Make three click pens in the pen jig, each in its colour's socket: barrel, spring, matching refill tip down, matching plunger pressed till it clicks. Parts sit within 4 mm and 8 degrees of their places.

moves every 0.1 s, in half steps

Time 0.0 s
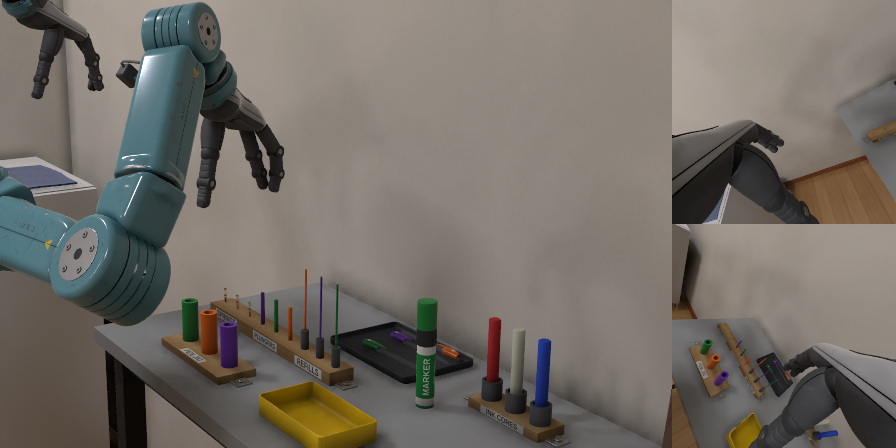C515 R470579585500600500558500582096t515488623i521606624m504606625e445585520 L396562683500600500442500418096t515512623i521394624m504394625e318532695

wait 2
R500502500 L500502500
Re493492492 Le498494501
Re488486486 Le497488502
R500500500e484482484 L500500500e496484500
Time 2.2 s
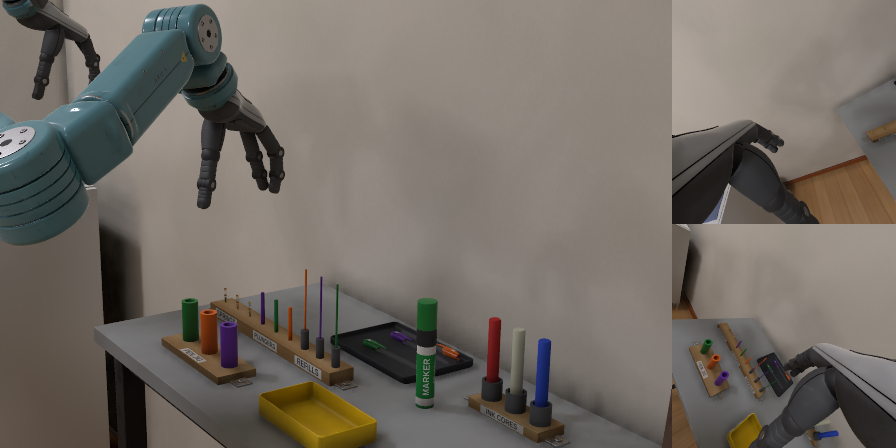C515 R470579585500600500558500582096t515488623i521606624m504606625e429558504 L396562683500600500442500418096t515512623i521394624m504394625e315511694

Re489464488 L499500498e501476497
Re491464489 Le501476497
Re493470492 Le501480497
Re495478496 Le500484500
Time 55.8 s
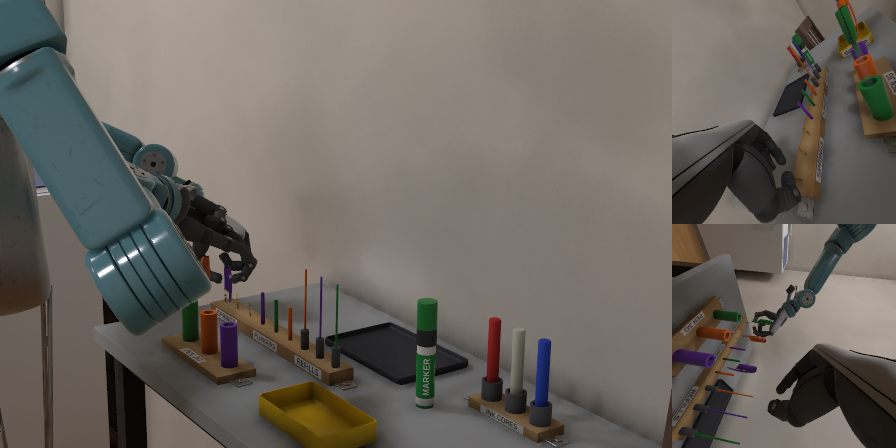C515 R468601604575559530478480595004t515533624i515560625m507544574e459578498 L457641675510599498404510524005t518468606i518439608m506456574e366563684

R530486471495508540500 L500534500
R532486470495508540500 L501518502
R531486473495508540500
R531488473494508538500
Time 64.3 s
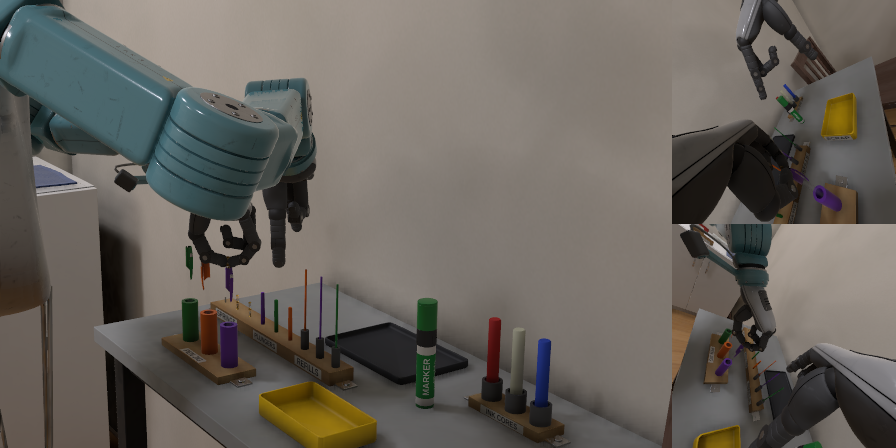C515 R486595585502599510514490598072t515488623i515606624m507544574e475548485 L465613614510599498402511515000t517463606i519448607m507456566e382571669

Rt500512502i500489502 L500498500t501500500i500501500
R500504500t500512501i500489501 Lt500501500i500499500
R500504500t500510500i500489497 L501494502t500502500i500498500
Ri500489491 L499480507t500502500i500497500
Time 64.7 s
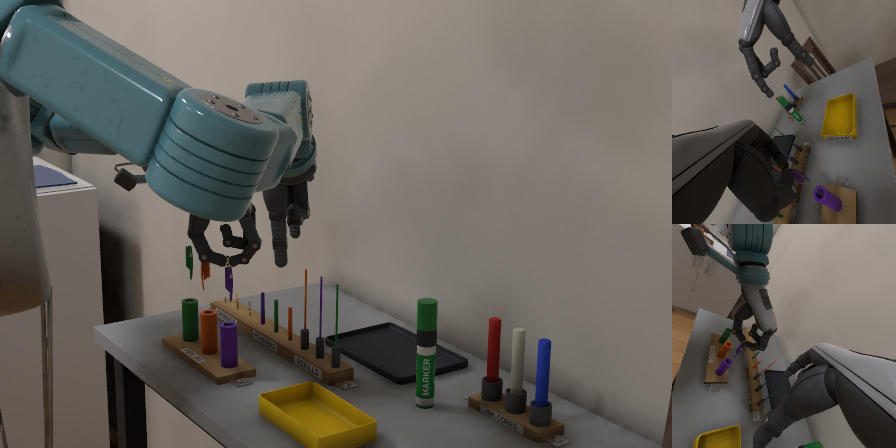C515 R486596585502599510514490598052t515501626i515592625m507544574e475548485 L465613614510599498402511515000t518465606i519447608m507456566e383571669

R500502500i500487484 L499468519500502500500t500503500i500497500
R500504500t500500497i501489486 L498474549500504500500t500503500i499493500m500500503e488470539
Rt500505493i501490492e502496499 L497488584500506500500t500501500m500501505
R498504501t501510485i502490497 L498498605500508500500m500500506
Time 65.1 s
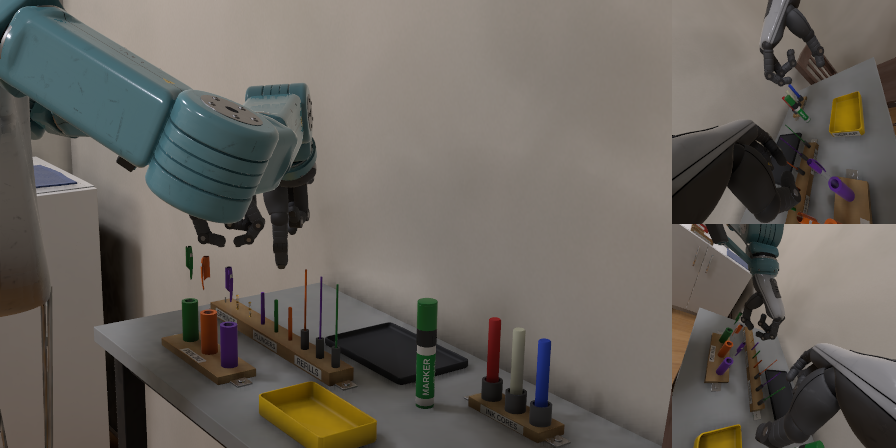C515 R486596585501599510514490598039t515506623i516576609m507544574e475548485 L465608624510599498402511518004t518467606i518440608m507456569e380566676

R500502500t501511484i501490499 L496500610500508500500m500500505
R500504500t500510489i501489500 L495506609500508500500m500500502
Rt501509495i501495500 L496516606500506500500m500500502
R500504500t501510498i501495500 L497540596500504500500
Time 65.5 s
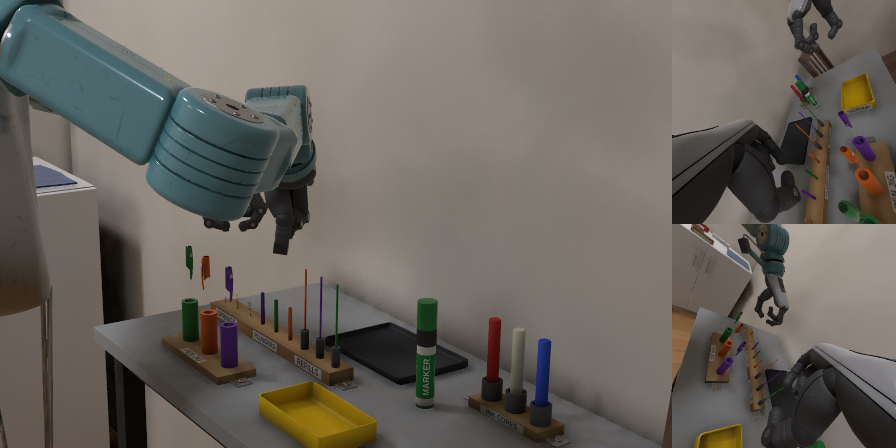C515 R486597585502599510514490598019t516520607i518563608m507544574e475548485 L464610646510599497403511523004t518467606i518439608m507457573e371558686

Rt501510499 L498564582
R500504500t501508500i500498500 L498584565
Rt500501500i500497499 L498592557
R500502500t500504497i501492496m500500498 L496594550
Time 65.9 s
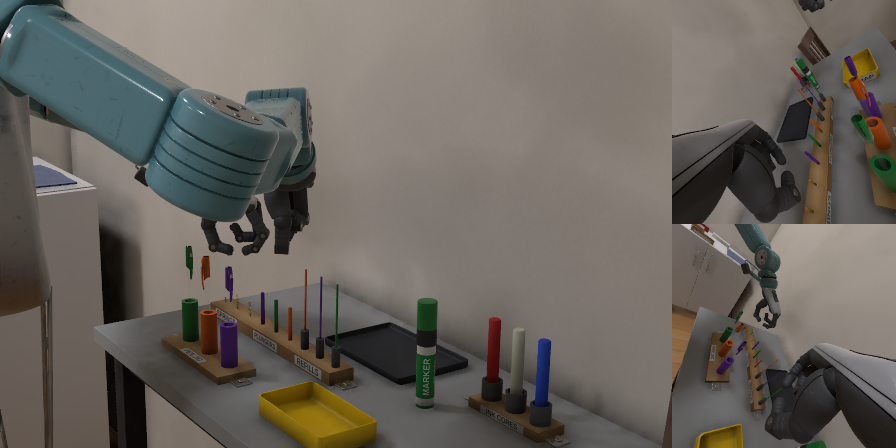C515 R486598585502599510514489598008t517529607i518561608m507544574e475548485 L463625661510599497403510524004t518467606i518439608m507456574e368560685

Rt500501500i500501500m499500500 L498588545
Rt500503500m500500501 L498574529e519514485
Rt500502501i499504502 L501558513
L500542504
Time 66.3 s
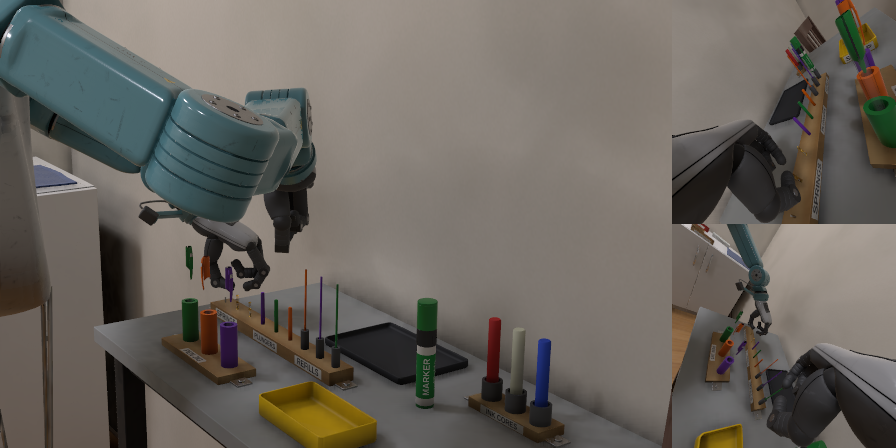C515 R486598585502599510514490598005t517532606i518561608m506543574e475548485 L463641667510599497403511524004t518467606i518439608m507456574e371563682

L500534500
L500518500
hold
hold
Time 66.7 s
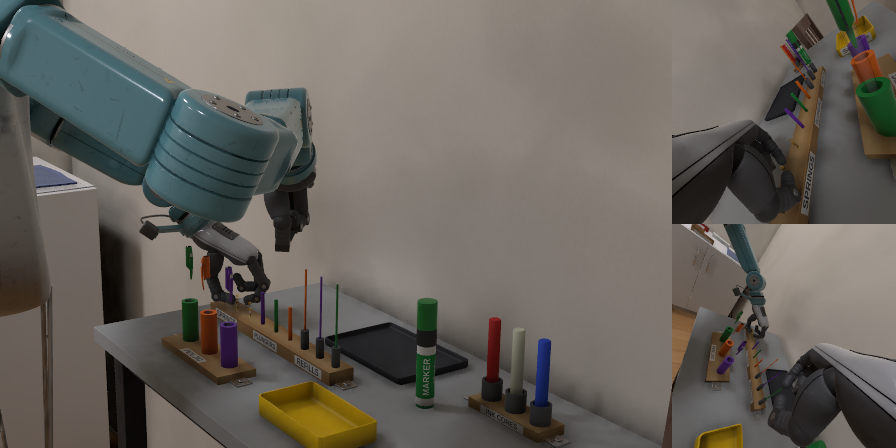C515 R486598585502599510514490598004t517533606i518561608m507543574e475548485 L463645667510599497403511524004t518467606i518439608m507456574e373565680

hold
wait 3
L500502500
L502502499t500497500i500503500
Lt500495500i500505500
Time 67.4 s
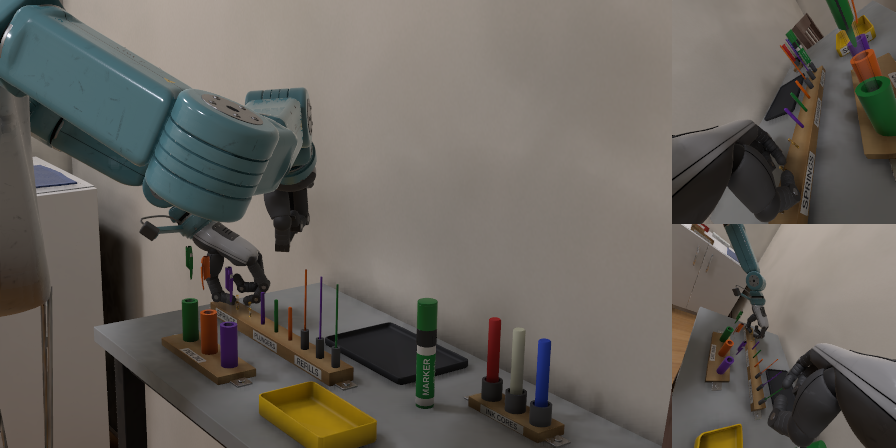C515 R486598585502599510514490598004t517533606i518561608m507543574e475548485 L463646667510599497403511524002t518466606i518440608m507456574e373565680

L500498500i501505500
Lt500499500i501505500
L500496500t500503500i501505500
Lt500503500i500503500
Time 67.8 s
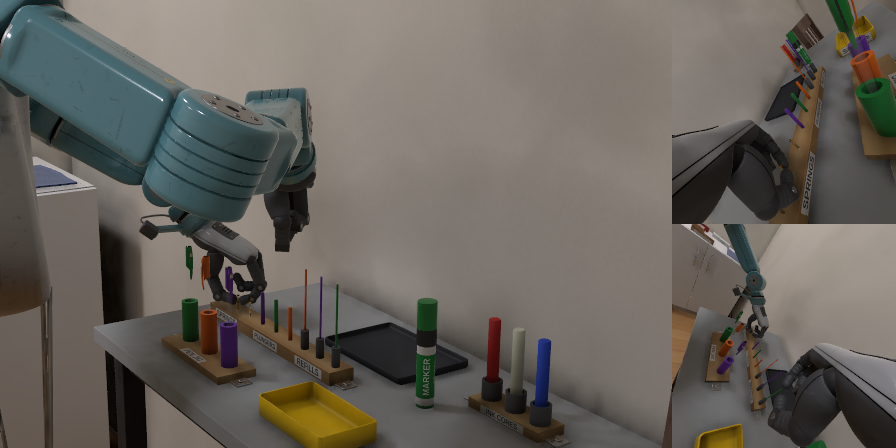C515 R486598585502599510514490598004t517533606i518561608m507543574e475548485 L463645667510599497403511524000t517465607i519447608m507456574e373565680

Lt500499499i500502499m500500499
L500498500t500496498i500502498m500500497
Lt500498500i500502500m499500500
Li500501500
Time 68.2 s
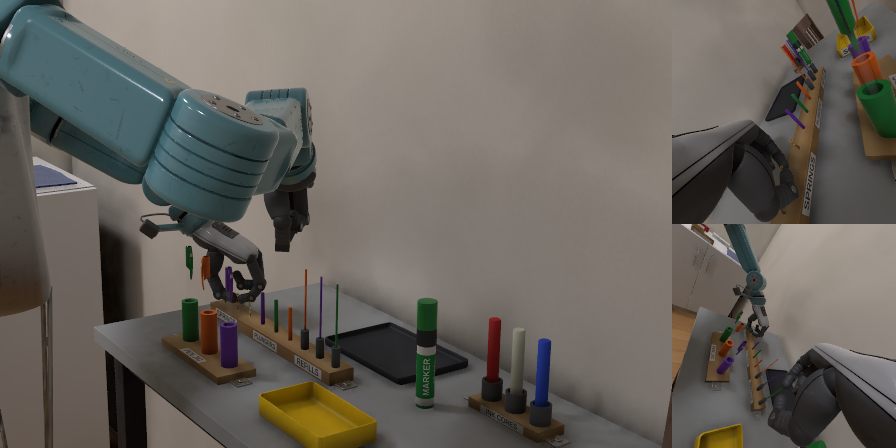C515 R486598585502599510514490598004t517533606i518561608m507543574e475548485 L463645667510599497403511524000t517464606i519448608m506457573e373565680

Lt500498499i500502499m500500499
Lm500500497
L500492500t501497499i501503499
L500474500m500500497
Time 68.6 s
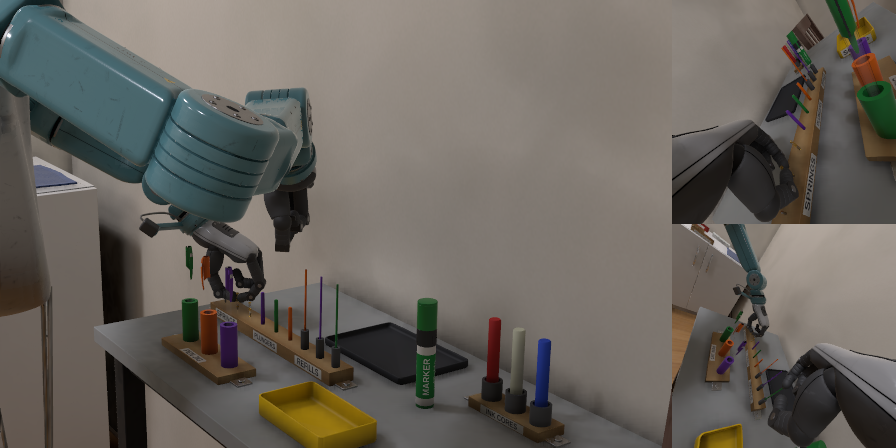C515 R486598585502599510514490598004t517533606i518561608m507543574e475548485 L463644667510599497403511524000t518464606i519448608m506456571e372565681

L501448497m500500497
L501422493500502500500t500497499i500503498m500500497
L500404491m500500497
L497396486500498500500
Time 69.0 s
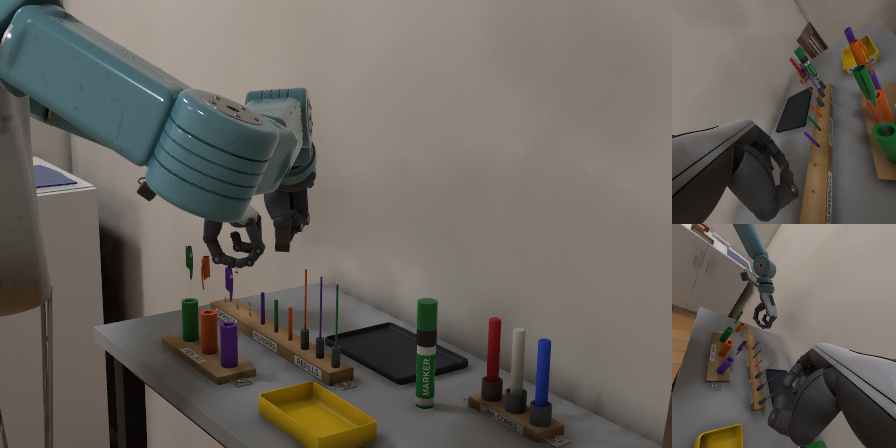C515 R486598585502599510514489598004t517533606i518561608m507543574e475548485 L463627666510599498404511524000t517463606i519449608m506456567e369559686

L495400471500494500500
L490412446501486502500
L488434422499480503500
L483458406498474501500
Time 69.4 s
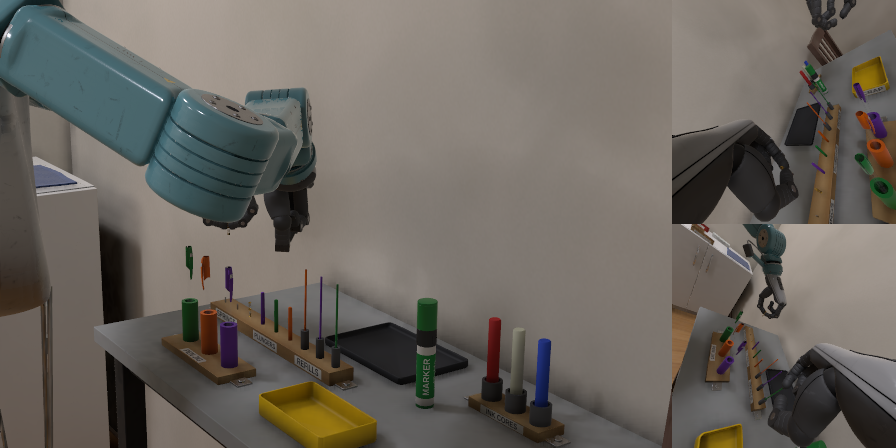C515 R486598585502599510514490598004t517533606i518561608m507543574e475548485 L461611654510600499401510514000t517463606i519449608m506456566e366557688

L484476403500476500500e517534474
L486488411500482500500e523532471
L487498420500490500500e524530470
L487504429e521530472
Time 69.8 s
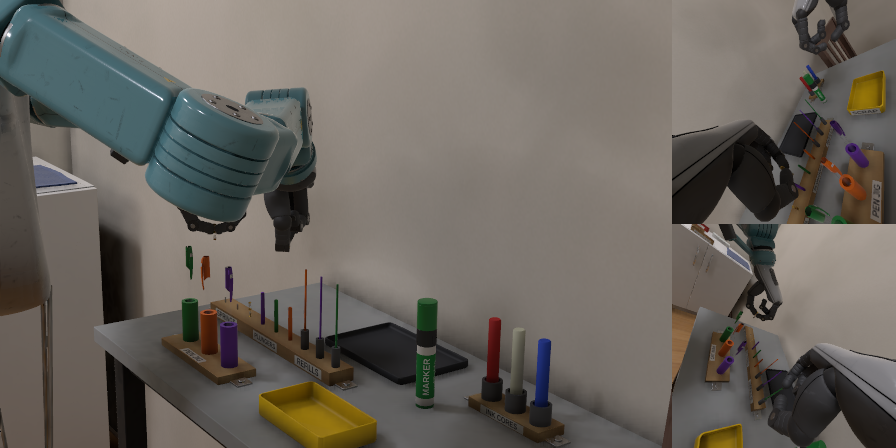C515 R486598585502599510514490598004t517533606i518561608m507543574e475548485 L458608638510599500401510503000t517463606i519449608m506456566e370564682

L490506439e518524476
L492506449
L495504466500500500500
L497502483
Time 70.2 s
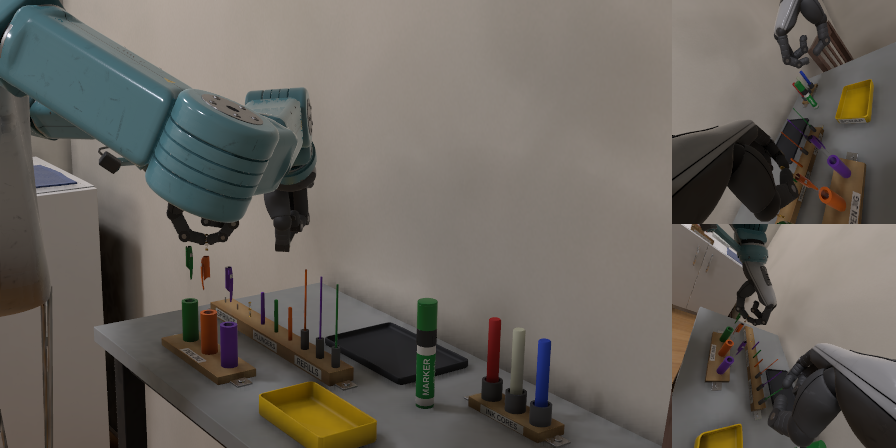C515 R486598585502599510514490598004t517533606i518561608m507543574e475548485 L456609627510599500401510502000t517463606i519449608m506456566e373568678

hold
hold
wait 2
L499506503
L499512503
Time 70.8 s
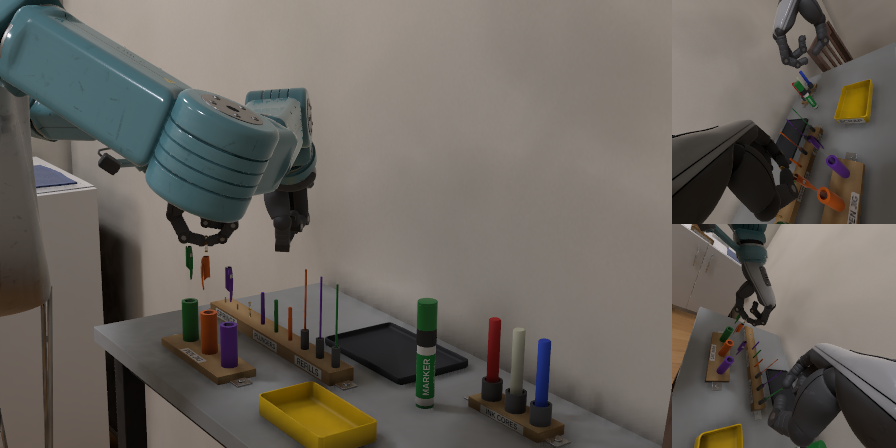C515 R486598585502599510514490598004t517533606i518561608m507543574e475548485 L456610627510599500401510502000t517463606i519449608m506456566e373568677

L499516503
L501514502
L500512500
L500510500
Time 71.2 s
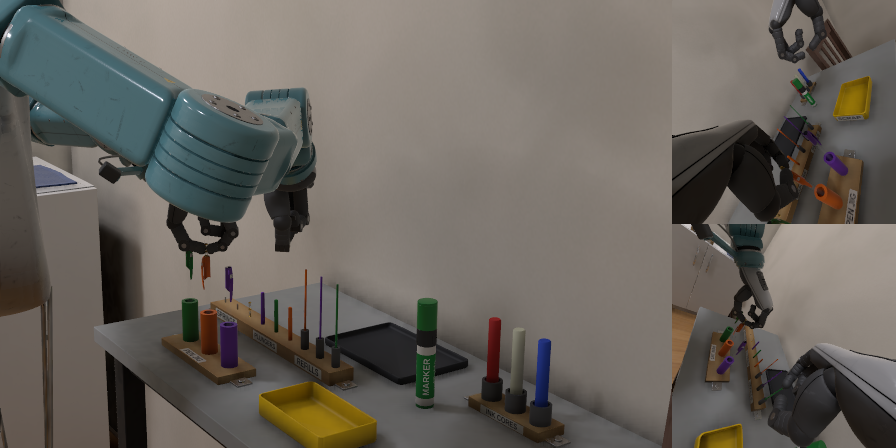C515 R486598585502599510514490598004t517533606i518561608m507543574e475548485 L456613627510599500401510502000t517463606i519449608m506456566e372569677

L500506500
hold
hold
hold
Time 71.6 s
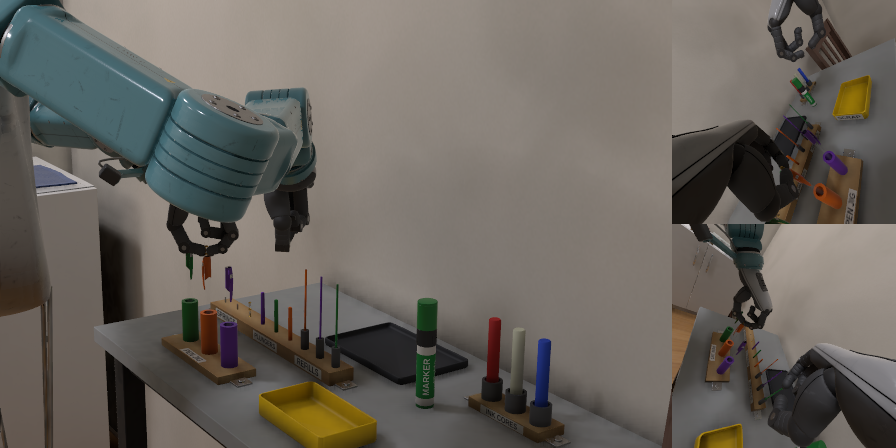C515 R486598585502599510514490598004t517533606i518561608m507543574e475548485 L456613627510599500401510502000t517463606i519449608m506456566e372570677

hold
hold
L500498500t500499500i500501500
Lt500501500i500499500
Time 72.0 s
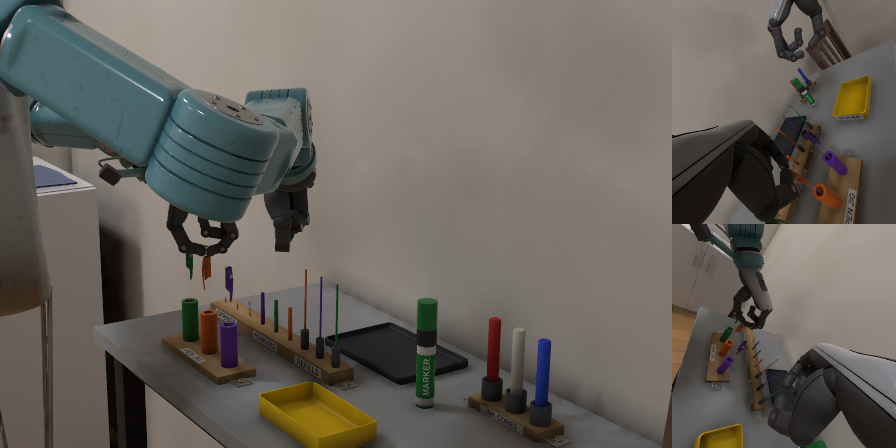C515 R486598585502599510514490598004t517533606i518561608m507543574e475548485 L456613627510599500401510502000t517464606i519449608m506456566e372570677

L500494500t500501500
L502482503t500502500i500498500
L505468513500504500500t500502500i500498500
L516474544500512500500t500504500i499496500
